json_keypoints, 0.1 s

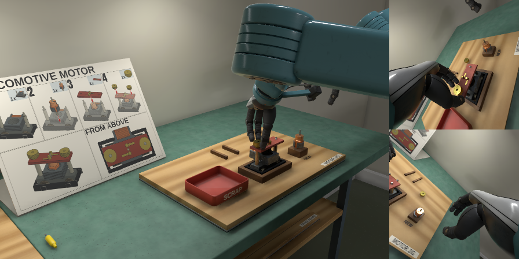R 467 -212 171, 0 0 -100, 99 -15 0, 41, tips 15 19 124, 24 75 125, 7 75 125. L 515 46 116, 0 1 -100, -78 63 1, 34, tips 15 -22 124, 24 -71 125, 6 -71 125. Base. Camera 114 822 472, 57 -74 -36, -79 -61 1
{"right": {"points": [466.9, -211.8, 291.0, 436.7, -207.2, 171.0, 497.3, -216.3, 171.1], "thumb": [14.9, 18.5, 123.9], "index": [24.3, 74.8, 125.4], "middle": [6.8, 74.8, 125.3]}, "left": {"points": [515.8, 44.6, 235.7, 494.6, 62.9, 116.0, 536.4, 29.1, 115.5], "thumb": [14.8, -22.0, 124.2], "index": [23.6, -70.9, 125.3], "middle": [6.4, -70.6, 124.9]}, "base": [0.0, 0.0, 0.000]}

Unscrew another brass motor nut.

{"right": {"points": [467.0, -211.9, 291.0, 437.0, -207.5, 170.9, 497.2, -216.5, 171.0], "thumb": [15.0, 18.3, 123.9], "index": [24.3, 74.9, 125.3]}, "left": {"points": [517.6, 44.9, 235.7, 502.0, 68.1, 116.0, 531.7, 23.4, 115.5], "thumb": [15.0, -21.6, 124.2], "index": [23.6, -71.0, 125.3], "middle": [6.4, -70.7, 124.8]}}
